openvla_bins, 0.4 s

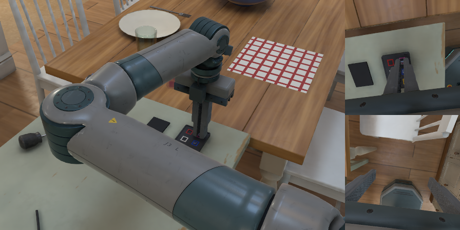R 633 -55 810, -2 77 64, 88 31 -35, 128. L 69 40 953, -2 77 64, 88 32 -35, 7. Camera 666, 2 -77 -64

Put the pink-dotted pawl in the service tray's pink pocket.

128 128 128 128 128 128 255 128 129 130 128 128 128 0
